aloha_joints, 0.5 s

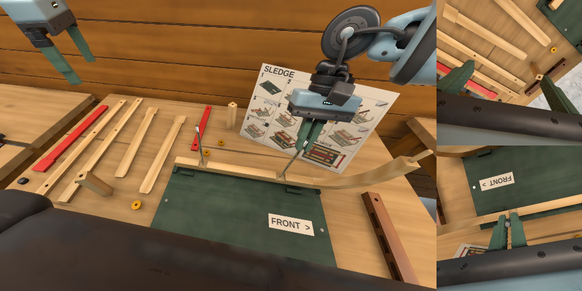R joints 146 30 -113 96 -49 91 58, 447 -148 237, -36 0 -93, 1 100 0, 7. L joints 156 58 -106 88 -71 107 -35, 499 399 352, -1 0 -100, -91 -42 1, 110. Torso joints 378. Base. Head 10 52. Camera 198 13 513, 60 11 -79, 18 -98 0
[2.728, 1.013, -1.853, 1.535, -1.239, 1.868, -0.613, 1.00, 2.546, 0.529, -1.970, 1.680, -0.864, 1.586, 1.015, 0.07, 0.378, 0.000, 0.000, 0.000, 0.178, 0.910]

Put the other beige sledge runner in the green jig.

[2.730, 1.013, -1.852, 1.535, -1.238, 1.869, -0.613, 1.00, 2.518, 0.530, -2.009, 1.694, -0.887, 1.532, 1.000, 0.00, 0.378, 0.000, 0.000, 0.000, 0.178, 0.910]
